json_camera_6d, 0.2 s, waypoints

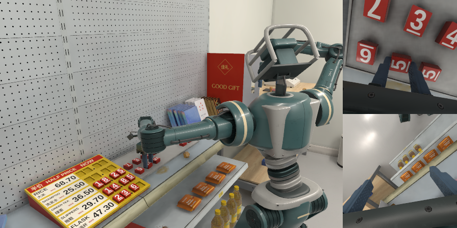R 533 -165 1449, 4 95 30, -92 15 -35, 110. L -113 239 1292, 3 95 31, 49 -29 82, 35. Base. Camera 1561, -4 -95 -30
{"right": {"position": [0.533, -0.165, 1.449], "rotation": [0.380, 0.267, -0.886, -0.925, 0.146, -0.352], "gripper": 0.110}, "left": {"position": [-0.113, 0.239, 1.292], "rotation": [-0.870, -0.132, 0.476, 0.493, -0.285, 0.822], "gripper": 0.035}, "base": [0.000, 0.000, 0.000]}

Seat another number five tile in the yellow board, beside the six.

{"right": {"position": [0.533, -0.165, 1.449], "rotation": [0.380, 0.267, -0.886, -0.925, 0.146, -0.352], "gripper": 0.110}, "left": {"position": [-0.113, 0.225, 1.281], "rotation": [-0.863, -0.133, 0.487, 0.505, -0.278, 0.817], "gripper": 0.025}, "base": [0.000, 0.000, 0.000]}
